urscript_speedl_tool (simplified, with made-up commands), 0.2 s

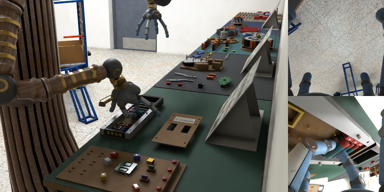R -47 593 1390, 29 85 44, 32 -52 79, 12, tips 0 -14 178, 124 0 174, 0 17 178, -116 0 177. L 52 403 2316, 0 100 0, -35 0 -94, 195, tips 0 110 179, 110 0 179, 0 -110 179, -110 0 179. Base. Camera 619, 0 35 94, 100 1 0

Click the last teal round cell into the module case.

right: speedl(in_tool([0.001, 0.003, -0.001, 0.00, 0.00, 0.00]), a=5)
right: rq_move(255)
right: set_thumb([0.000, -0.015, 0.014])
right: set_index([-0.008, 0.000, 0.006])
right: set_middle([0.000, 0.025, 0.016])
right: set_ring([0.005, 0.000, 0.000])
left: speedl(in_tool([0.000, 0.000, 0.000, 0.00, 0.00, 0.00]), a=5)
left: rq_move(0)
left: set_thumb([0.000, 0.000, 0.000])
left: set_index([0.000, 0.000, 0.000])
left: set_middle([0.000, 0.000, 0.000])
left: set_ring([0.000, 0.000, 0.000])
set_base([0.000, 0.000, 0.00])
